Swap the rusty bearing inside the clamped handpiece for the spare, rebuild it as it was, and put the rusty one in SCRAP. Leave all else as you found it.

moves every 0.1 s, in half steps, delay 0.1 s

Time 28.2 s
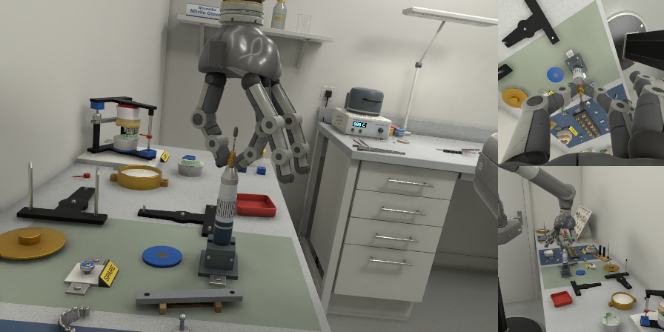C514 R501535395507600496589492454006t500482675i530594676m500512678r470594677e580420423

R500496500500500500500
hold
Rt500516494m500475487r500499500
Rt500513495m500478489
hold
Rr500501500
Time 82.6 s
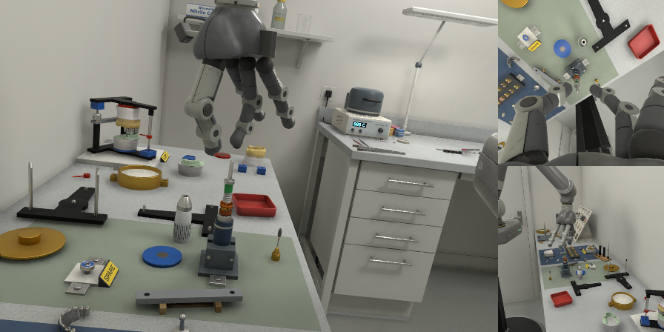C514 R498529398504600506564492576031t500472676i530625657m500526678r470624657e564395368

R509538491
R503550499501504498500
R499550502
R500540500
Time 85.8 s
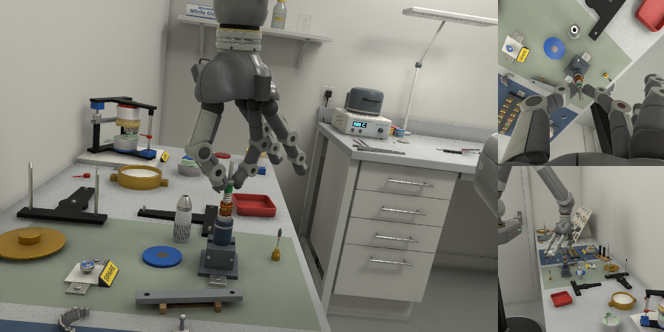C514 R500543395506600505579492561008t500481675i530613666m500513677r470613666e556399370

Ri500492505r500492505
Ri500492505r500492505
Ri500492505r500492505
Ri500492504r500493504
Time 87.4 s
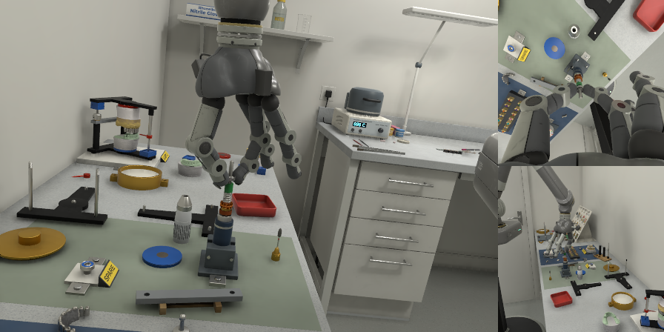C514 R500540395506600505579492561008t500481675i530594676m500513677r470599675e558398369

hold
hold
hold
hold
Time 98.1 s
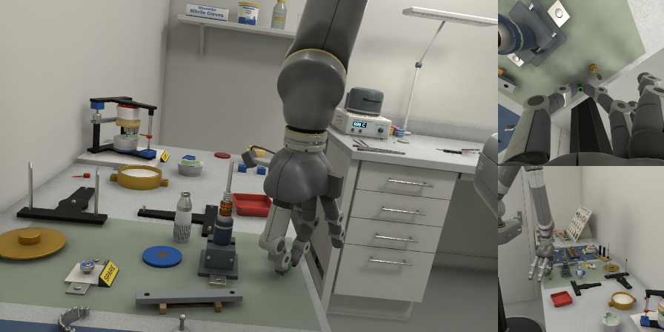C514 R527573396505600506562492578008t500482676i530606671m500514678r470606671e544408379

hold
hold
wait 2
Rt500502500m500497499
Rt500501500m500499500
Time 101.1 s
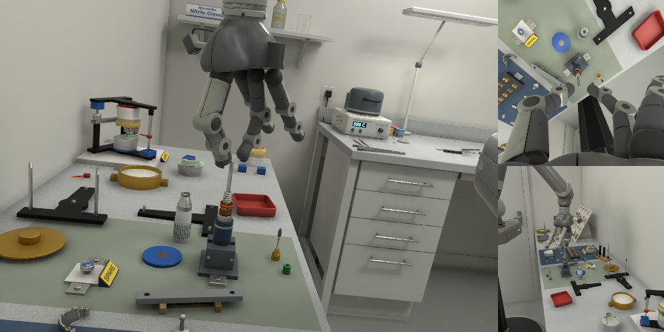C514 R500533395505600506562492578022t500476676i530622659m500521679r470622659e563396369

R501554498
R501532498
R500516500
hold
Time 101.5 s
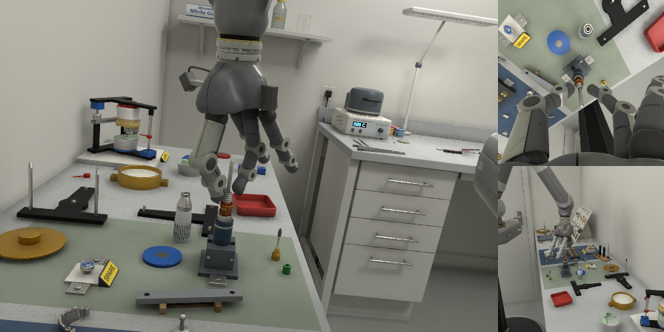C514 R500546395505600506562492578022t500476676i530622659m500521679r470622659e555400373

hold
hold
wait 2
Rt500504500i500503498m500494499r500503497
hold
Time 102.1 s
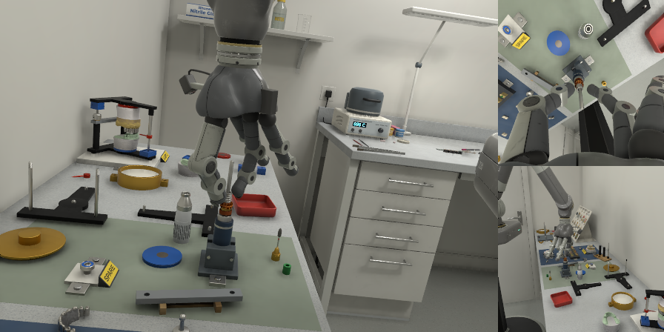C514 R500547395505600506562492578022t500476676i530622659m500521679r470622659e555400373

Rt500505500m500494499
Rt500504500m500495500r500503497
Rt500504500m500496500
Rt500499500m500496500
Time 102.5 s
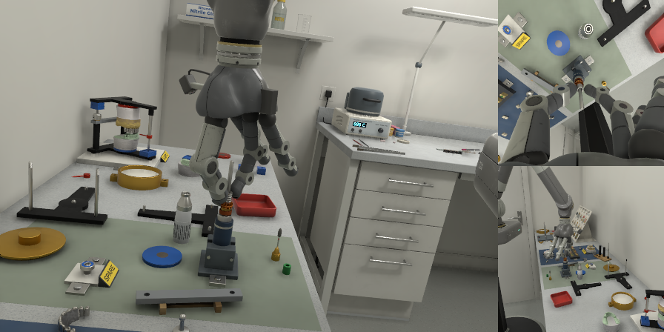C514 R500547395505600506562492578011t500481676i530624657m500515678r470621660e555400373

Rt500502499i500499501m500497499
Rt500504498i500494505m500495497r500500499
Ri500493506m500496498r500498502
Rt500505499i500492506m500495498r500497503
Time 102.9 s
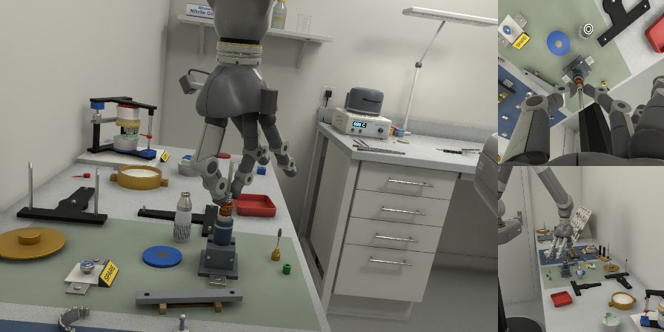C514 R500547395505600506562492578009t500481676i530622659m500513678r470618662e555400373

Ri500492506r500498502
Ri500492506
Ri500493505r500498502
R502492501i500492505
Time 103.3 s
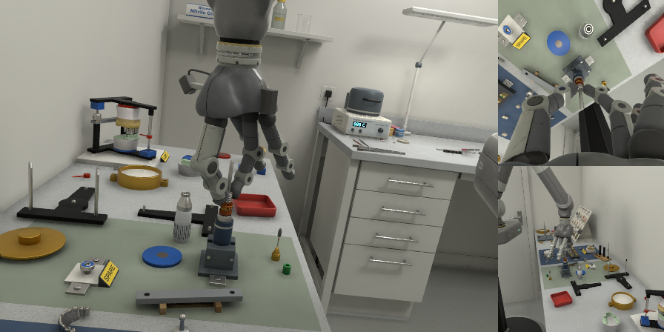C514 R500547395505600506562492578009t500482676i530613666m500514678r470615665e555400373

R502480501
R502464501
R500446500r500499501
R500436500
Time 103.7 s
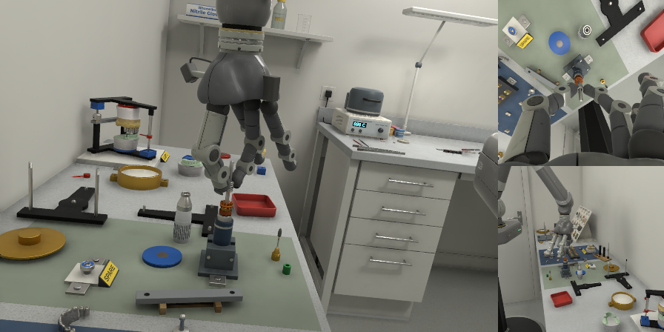C514 R500543395505600506562492578009t500481676i530606670m500513678r470614666e558398371

R502432501
R507446508
R517472523500502500500
R533504541500504500500
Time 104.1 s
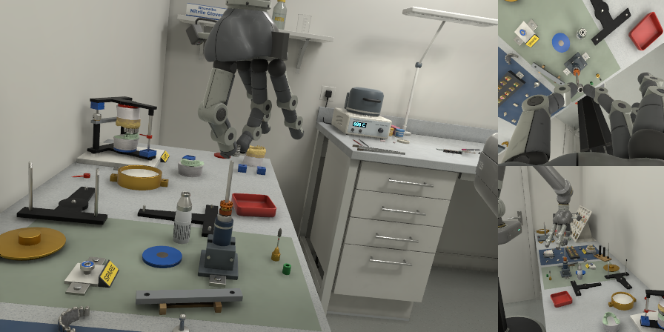C514 R501529396504600506562492578009t500482676i530606671m500514678r470613667e567394367

R548534558498506499500
R555556566498510499500
R554568568500510500500
R551576562503510499500
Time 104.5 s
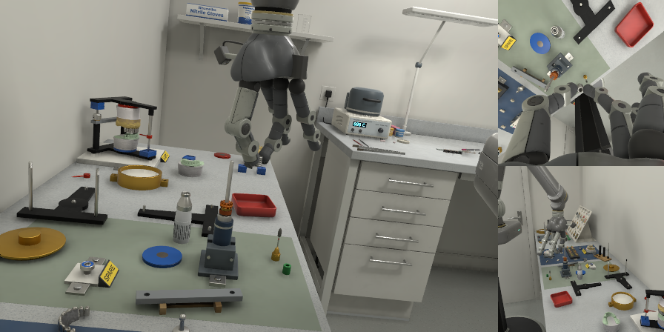C514 R512537409505600505567493574009t500482676i530606671m500514678r470613667e567395371

R547582555503510499500e467528557
R544588549502512501500e462536561
R537594545502510501500e455544562
R527592533502508501500
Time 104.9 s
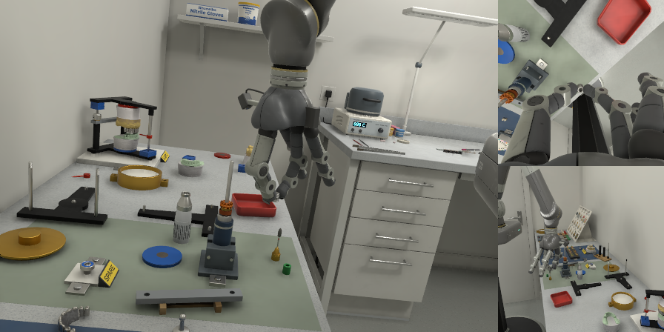C514 R522556421506600505573492568009t500482676i530606671m500514678r470613667e559401384

R516584520
R509564509502504501500
R504538502
R498518499
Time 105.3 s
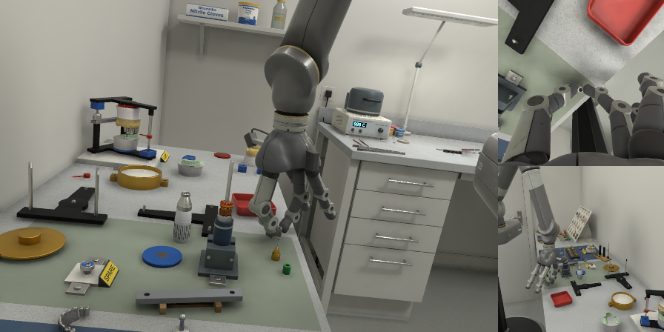C514 R525572425506600505575492566009t500482676i530606671m500514678r470613667e550412395

R498506499
hold
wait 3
Rt500502499m500497499
Rt500501500m500499500
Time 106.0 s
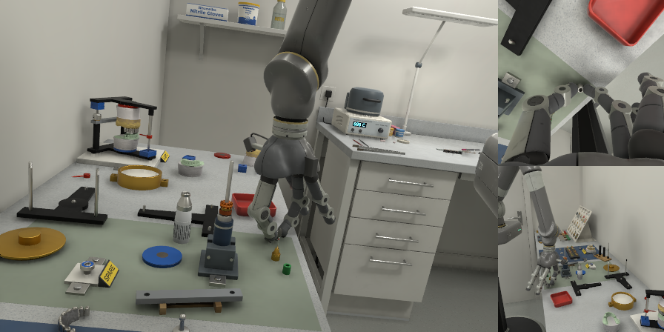C514 R525574425506600505575492566009t500482676i530606671m500514678r470613667e548413395

Rt500498500m500501500
Rt500497500m500503500
Rt500496500m500504500
Rt500492500i500505497m500509500r500503497
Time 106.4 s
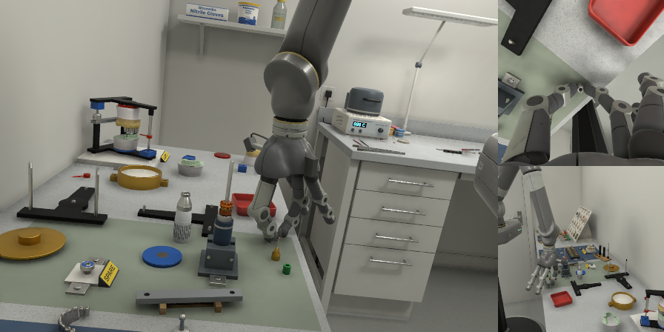C514 R525574425506600505575492566011t500481676i530606671m500515678r470613667e548413395

Ri500512492m500509500r500507494
Rt500494500i500514491r500508493
Rt500496500i500512491r500509493
Rt500497500i500508494r500506495
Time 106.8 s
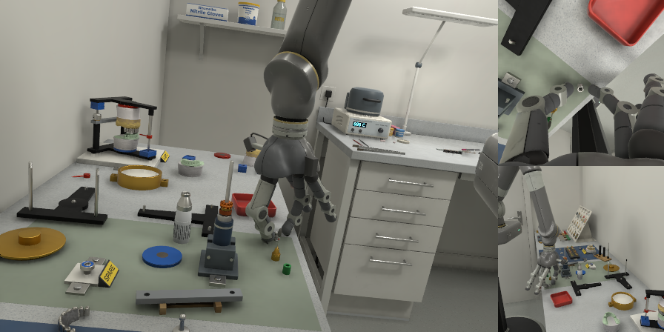C514 R525574425506600505575492566027t500474676i530616664m500524678r470618662e548413395

R500490500i500505496
R500474500t500498500r500501499
R496448495500498500500t500500499i500501499r500503497
R492422486498496499500t500501500
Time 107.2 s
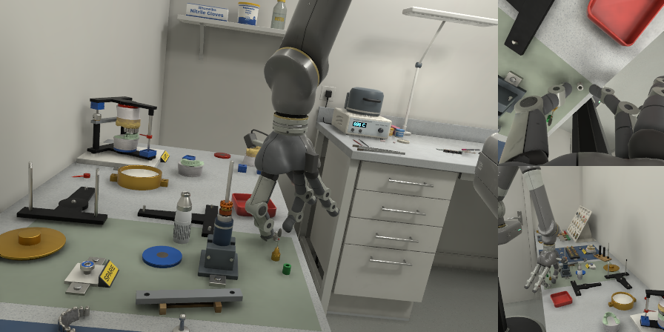C514 R525572425506600505575492566031t500471676i530624658m500525678r470622660e549411394

R481408476498494499500
R471404466500492500500i500502498
R462408457500490500500i500503497
R459412450498490499500
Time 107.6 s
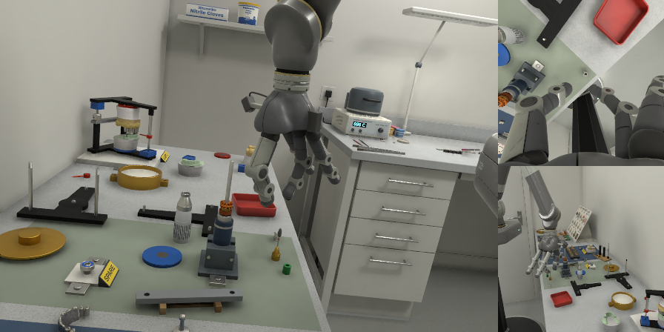C514 R521552420505600506572492569031t500472676i530622659m500525678r470622659e560401382

R455416446498490499500
R450420441498490499500
R448430437498490499500
R442444434498490499500
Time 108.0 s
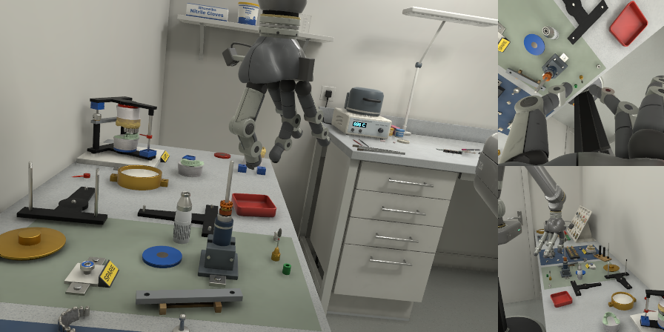C514 R512533409505600506567492574030t500472676i530622659m500525678r470622659e569394370

R452474442498492499500
R466514458
R480554478e462516520
R490582492e448524533
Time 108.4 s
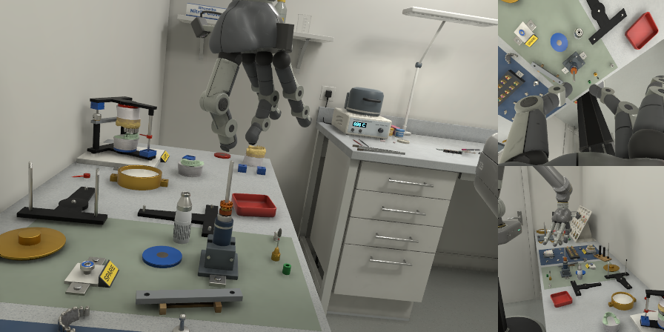C514 R502528396505600506563492578030t500472676i530622659m500525678r470622659e568394367

R497592501
R500588500
R503566499
R503540499
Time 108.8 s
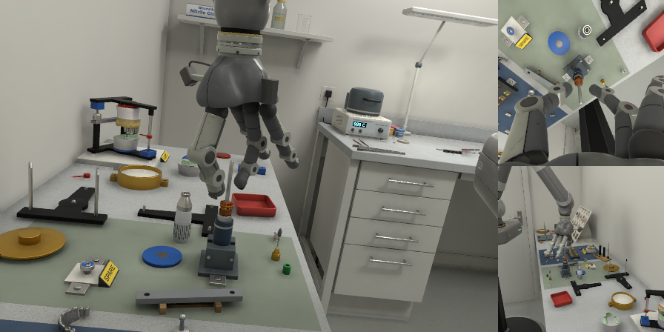C514 R500546395505600505563493578030t500472676i530622659m500525678r470622659e555400373

R502518501
hold
hold
R500500500
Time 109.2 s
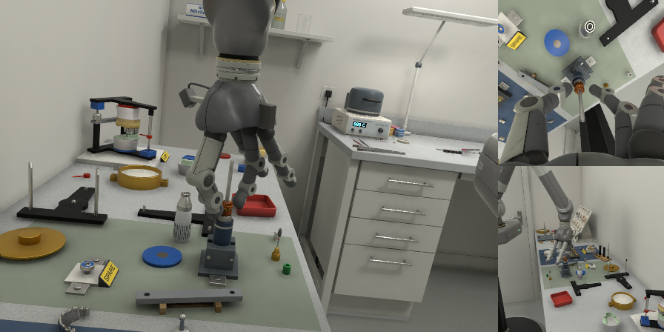C514 R501552395505600505563493578030t500472676i530622659m500525678r470622659e552402375

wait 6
Rt500505500i500502498m500495500r500502498
hold
R498500499t500505500m500495500
Rt500505500i500503497m500495500r500503497
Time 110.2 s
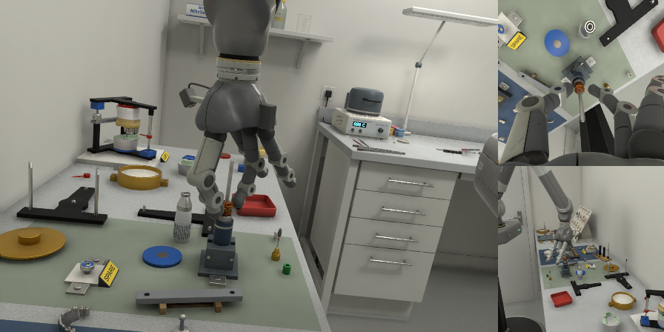C514 R501552395505600505563493578024t500475676i530621660m500522678r470621660e552402375

Rt500505500m500495500
Rt500501500m500495500
Rm500495500
Rt500506498m500493497
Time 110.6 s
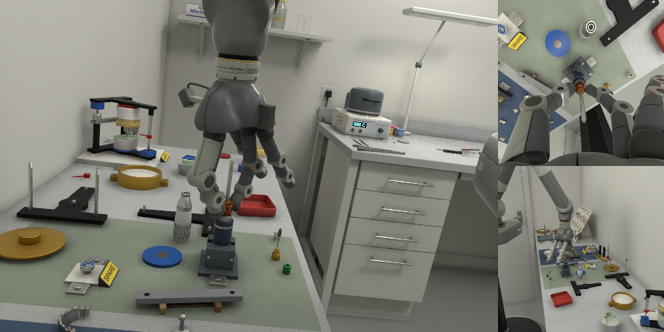C514 R500552395505600505563493578016t500477676i530621661m500517679r470621661e552402375

Rt500515494i500501499m500481491r500501499
Rt500523490i500497503m500470484r500497503
Rt500525489i500493505m500467482r500493505
Ri500492506r500492506
Ri500492505r500492505
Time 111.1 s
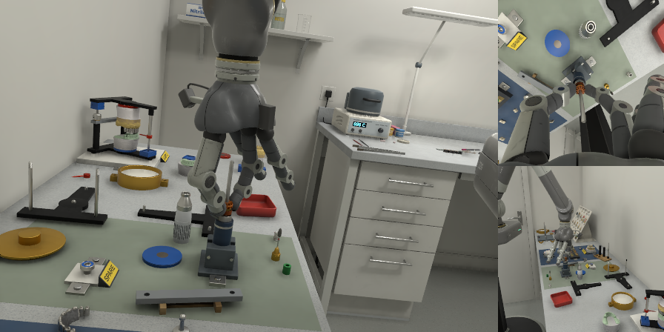C514 R500552395505600505563493578012t500480675i530617664m500515677r470617664e552402375

Ri500492505r500492505
Ri500492505r500492505
Ri500492505r500492505
Ri500492504r500492504
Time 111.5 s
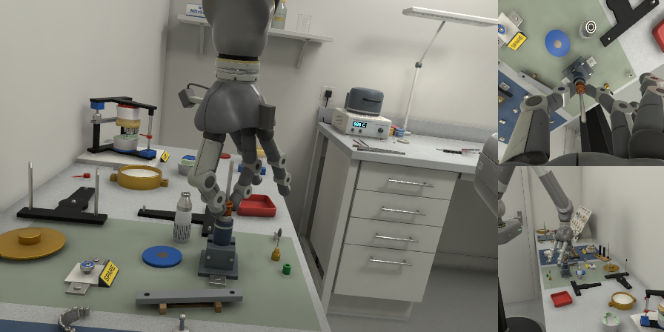C514 R500552395505600505563493578012t500480675i530607670m500515677r470607670e552402375

hold
hold
Ri500495502r500495502
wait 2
R502486501
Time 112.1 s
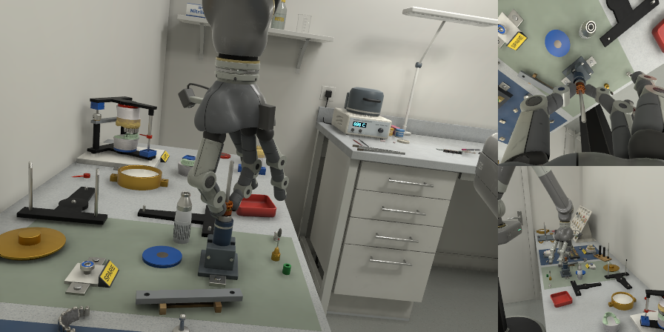C514 R500552395505600505563493578012t500480675i530596676m500515677r470596676e552402375

R502472501
R502456501
R500442500
R500442500
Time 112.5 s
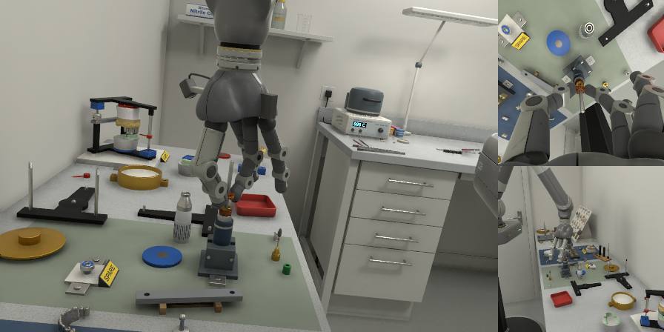C514 R500547395505600506563493578012t500480675i530595676m500515677r470595676e555400373

R502450501
R499468502
hold
hold
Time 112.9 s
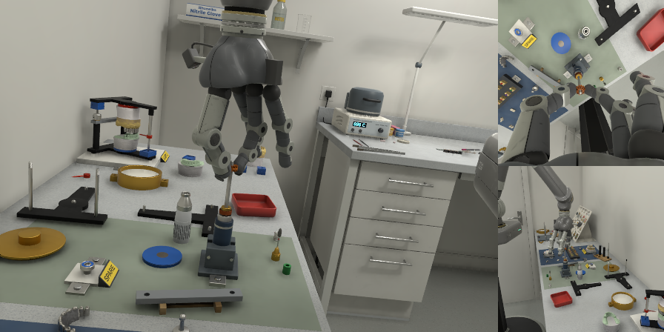C514 R500537395504600506563493578012t500480675i530595676m500515677r470595676e562397370

R502498501
hold
hold
R502480501
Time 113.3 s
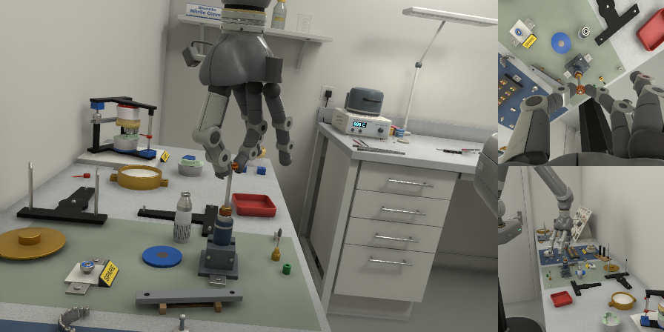C514 R500537395505600505563493578012t500480675i530595676m500515677r470595676e562397370

R501462503
R509450509
R517454519
R530488537500504500500
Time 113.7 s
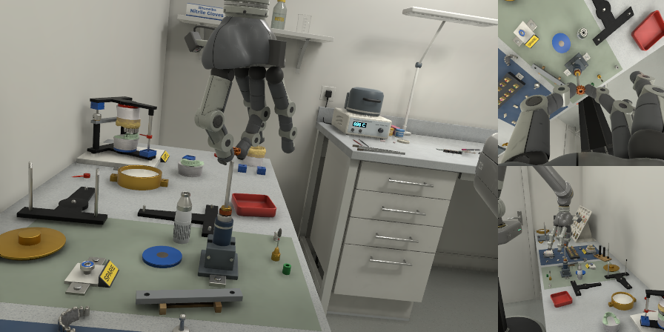C514 R501532396505600506563493578011t500481675i530595676m500515677r470595676e567394368

R544518553500506500500
R549540561500508500500
R550552559500510500500
R547564555500510500500
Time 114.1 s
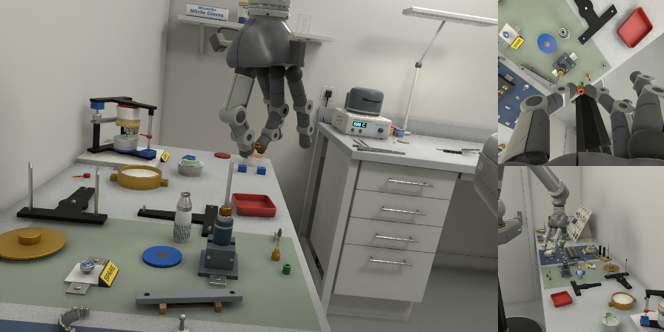C514 R509532407504600505566493575011t500481675i530595676m500515677r470595676e569394370

R544568553500510500500
R540572547500510500500e471526553
R538576543503508499500e468530555
R532580538503508499500
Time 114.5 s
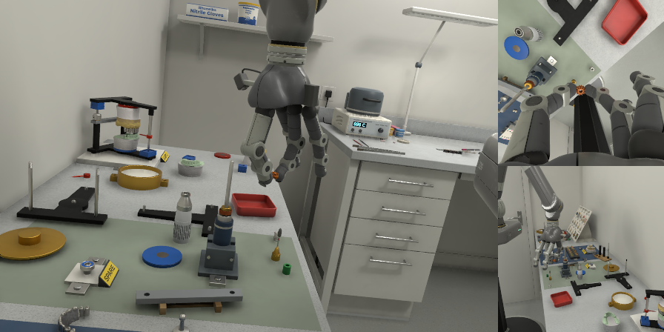C514 R518545417505600504571494570011t500481675i530595676m500515677r470595676e563399380

R523580529502508501500
R515564518
R507544508
R502522501
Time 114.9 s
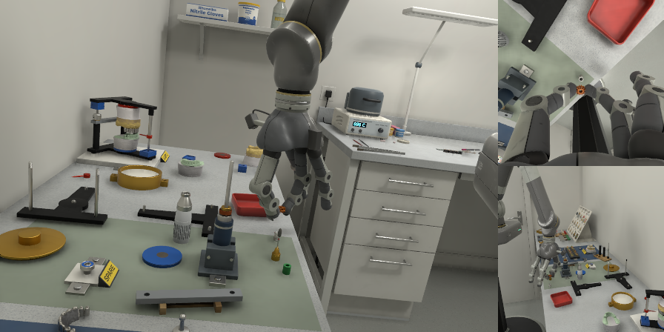C514 R525564425505600504575493566011t500481675i530595676m500515677r470595676e555407391

R500508500
hold
hold
hold
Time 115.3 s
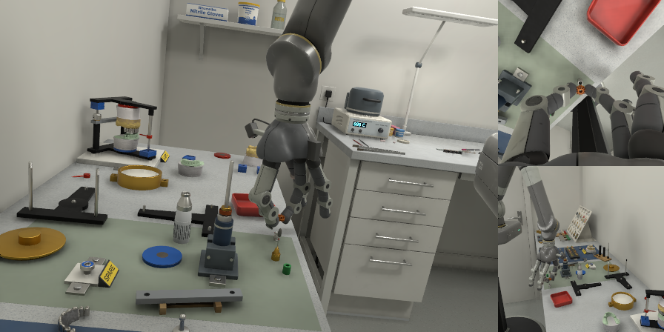C514 R525567425505600505575493566011t500481675i530595676m500515677r470595676e552409393

hold
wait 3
R500516500t500518493m500474487
R502532501t500513495m500480491
R502532501t500510496m500484493
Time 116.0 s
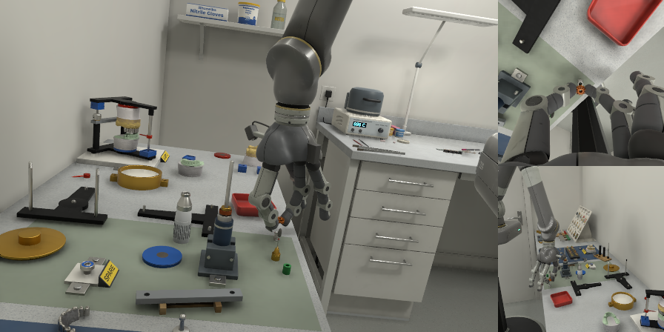C514 R525569425505600505575493566012t500480675i530595676m500515677r470595676e552410393

R500522500t500509497m500487495
R500510500t500507498m500489496
Rt500506498m500490496
Rt500505498m500491497
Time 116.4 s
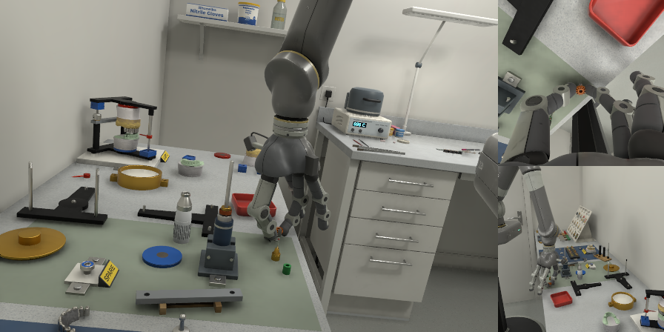C514 R525573425505600505575493566013t500480676i530595676m500516678r470595676e548413396

Rm500492497
Rt500505499i500502499m500493498r500502499
Ri500503499r500503499
Rt500504499i500505498r500505498
Ri500505498m500493498r500505498
Rt500503499i500502499m500495498r500502499
Rt500501500i500499500m500498500r500499500
Rt500499500i500497501m500501500r500497501
Rt500498500m500502500
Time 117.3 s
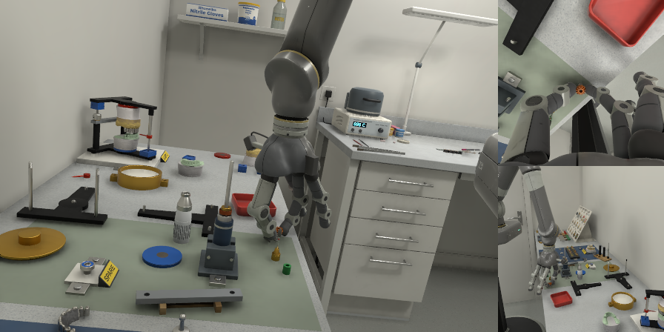C514 R525573425505600505575493566015t500479676i530599674m500517678r470599674e548413396

Rt500496500m500503500
Rt500495500m500504500
Rt500494500i500513493m500506500r500513493
Rt500496500i500520488m500505500r500520488
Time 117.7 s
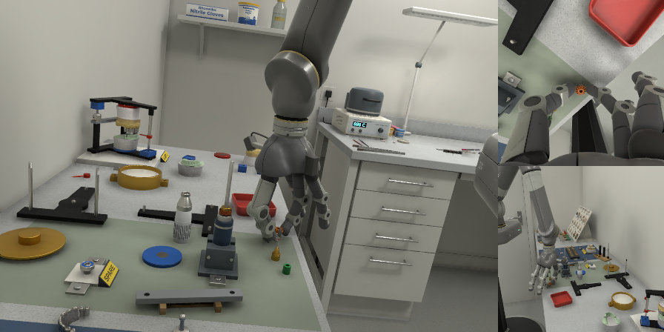C514 R525573425505600505575493566020t500477676i530597675m500520678r470597675e548413396

Ri500519488r500519488
Ri500514490r500514490
R500498500i500509493r500509493
R500482500i500506495r500506495
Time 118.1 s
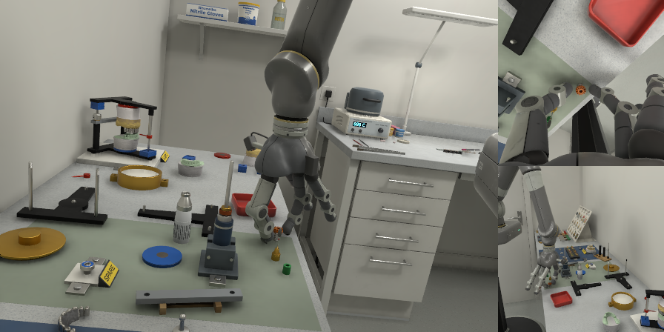C514 R525573425505600505575493566030t500472676i530618663m500525678r470618663e548413396

R500464500i500504497r500504497
R501444498
R501428498
R500420500
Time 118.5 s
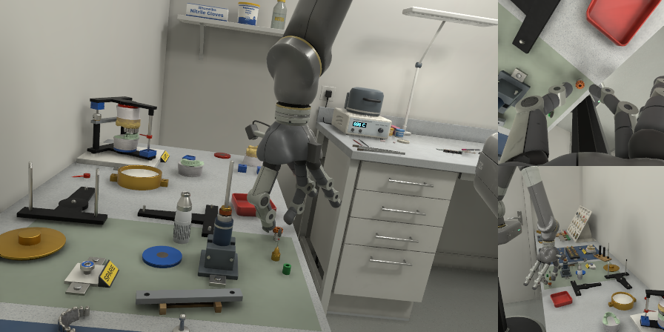C514 R525566425505600505575493566030t500472676i530624657m500525678r470624657e553408392

R500420500
R499422502
R499424502
R500432500
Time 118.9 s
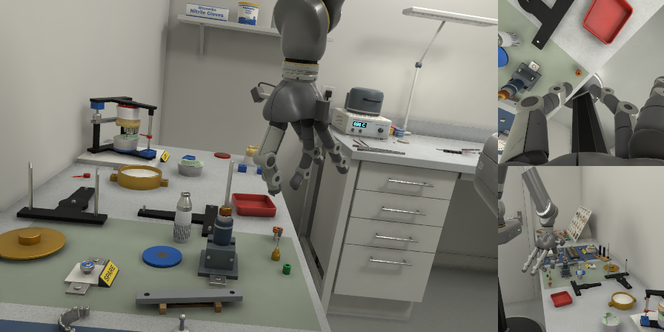C514 R525548425505600505575493566030t500472676i530625657m500525678r470625657e564399383

R502444501
R500470500
R499492502
hold
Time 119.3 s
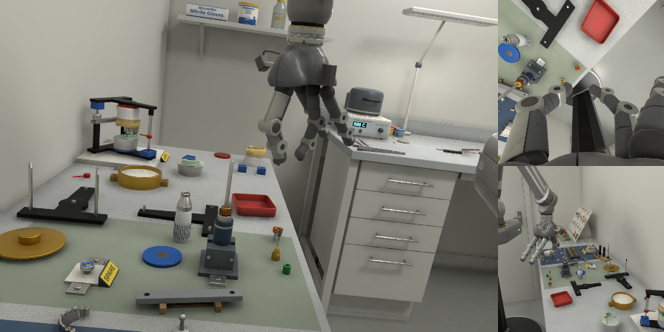C514 R525536425505600505575493566030t500472676i530625657m500525678r470625657e571395376

hold
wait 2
R500500500
hold
R500500500
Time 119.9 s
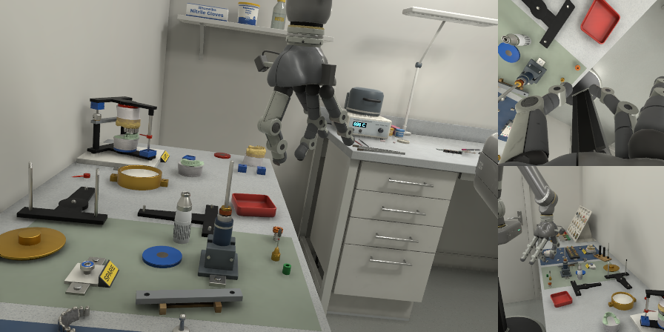C514 R525537425505600505575493566030t500472676i530625657m500525678r470625657e571395377

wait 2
Rt500497501m500504501
Rt500481505m500519504
Rt500458506m500542505
Rt500442500m500555500
Rt500455496m500547495
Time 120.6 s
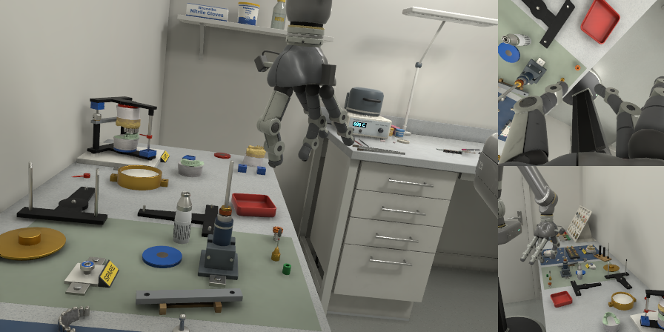C514 R525537425505600505575493566064t500456681i530625657m500544683r470625657e571395377

Rt500473494
Rt500484494
hold
Rt500494498
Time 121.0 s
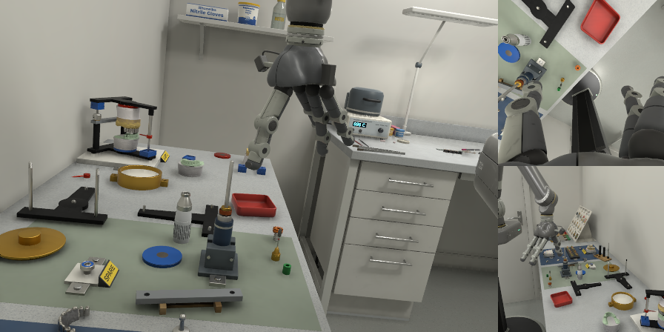C514 R525537425505600505575493566152t500412678i530625657m500589679r470625657e571395377

R497490496t500507499m500492500
R493468492t500512500m500488500
R484456480497496501500m500489500
R470456463497494501500t500509499m500490499
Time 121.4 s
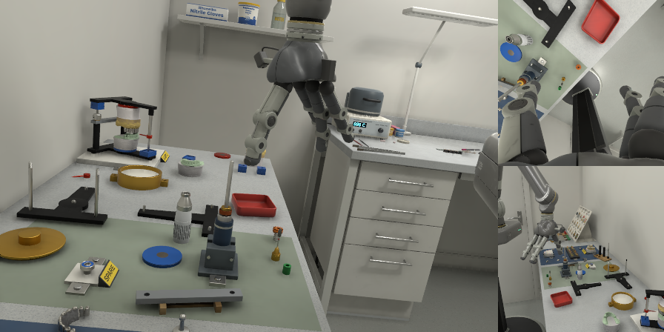C514 R524534425505600505575493566145t500415677i530625657m500582679r470625657e572394375

R457470449496492503500t500508499m500489499
R448486440496488503500t500508500m500489500
R449500438496488503500t500507500m500488500
R449510438496490503500t500507500m500488500e487504502
